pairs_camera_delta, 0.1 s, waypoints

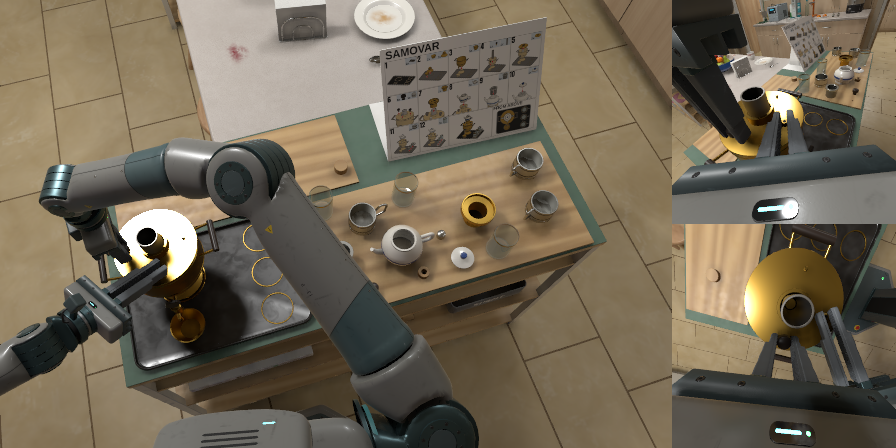R -435 54 1141, -1 42 91, 42 83 -38, 24. L -360 91 1131, 56 -47 68, 79 56 -26, 11. Base. Camera 1294, 0 -41 -91

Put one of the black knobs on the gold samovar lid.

R: position x=+2 y=+1 z=+2 rotation rx=-0.2 ry=+0.6 rz=-0.4 grip=+10 | L: position x=+0 y=+1 z=+2 rotation rx=-0.5 ry=-0.5 rz=-0.4 grip=-11 | base forward=+0 left=+0 turn_left=+0.0
